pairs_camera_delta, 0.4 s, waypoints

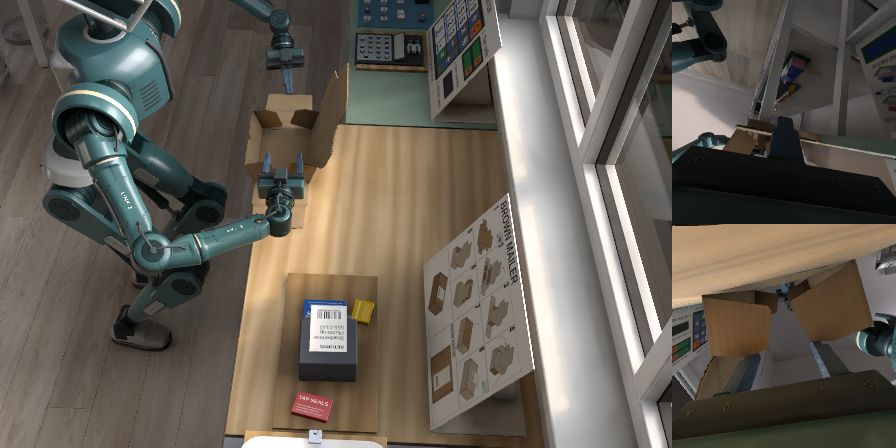R -131 -165 1905, 2 -76 65, -100 -1 2, 69. L -138 -393 2225, 13 99 -8, 98 -12 13, 0. Base. Camera 1417, 2 -66 -75

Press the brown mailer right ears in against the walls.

R: position x=-5 y=+8 z=+15 rotation rx=-0.9 ry=-1.0 rz=+0.8 grip=-48 | L: position x=+1 y=+0 z=+0 rotation rx=+0.0 ry=-0.1 rz=+0.1 | base forward=+0 left=+0 turn_left=+0.0
